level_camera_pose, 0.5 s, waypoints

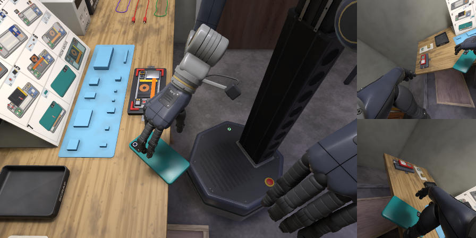R -38 494 302, -13 99 -11, -70 -17 -69, 92, tips 15 -7 124, 24 100 125, 7 101 126, -10 40 66, -21 39 59. L 167 304 117, 0 100 0, 89 0 45, 96, tips 15 12 123, 21 -106 124, 4 -106 125, -13 -107 122, -28 -104 102. Base. Camera 1420, -1 81 59, 100 1 0
R491623325487599489430483431092t500500500i500500500m500500500r500500500l500500500 L542576279500600500589500545096t500500500i500500500m500500500r500500500l500500500 B500500500

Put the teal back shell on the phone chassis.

R486631325500600500429500430092
